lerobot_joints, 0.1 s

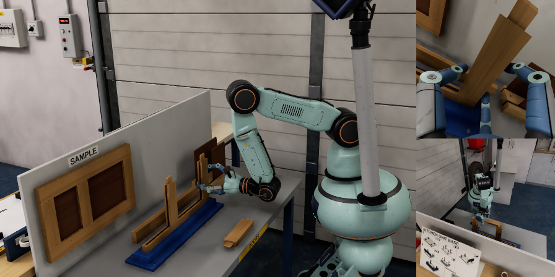R joints -16 56 137 -148 106 -80, 469 20 116, 97 -25 -6, -25 -97 -1, 73, tips 0 -44 146, 39 23 146, -38 22 147. Torso joints 273. Base. Camera 135 1544 839, 19 -92 -33, -98 -19 -4
{"j1.pos": -16.5, "j2.pos": 56.4, "j3.pos": 136.8, "j4.pos": -147.8, "j5.pos": 105.7, "j6.pos": -80.5, "grip.pos": 51, "thumb_x.pos": 0.0, "thumb_y.pos": -44.3, "thumb_z.pos": 146.5, "index_x.pos": 38.7, "index_y.pos": 22.7, "index_z.pos": 146.3, "middle_x.pos": -38.2, "middle_y.pos": 22.0, "middle_z.pos": 146.6, "t1.pos": 272.7, "forward.pos": 0.0, "left.pos": 0.0, "turn_left.pos": 0.0}

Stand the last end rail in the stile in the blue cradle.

{"j1.pos": -17.3, "j2.pos": 56.7, "j3.pos": 137.6, "j4.pos": -146.9, "j5.pos": 106.6, "j6.pos": -79.7, "grip.pos": 51, "thumb_x.pos": 0.0, "thumb_y.pos": -43.6, "thumb_z.pos": 146.5, "index_x.pos": 38.1, "index_y.pos": 22.2, "index_z.pos": 146.6, "middle_x.pos": -38.5, "middle_y.pos": 22.1, "middle_z.pos": 146.4, "t1.pos": 272.7, "forward.pos": -0.2, "left.pos": 0.1, "turn_left.pos": 0.0}
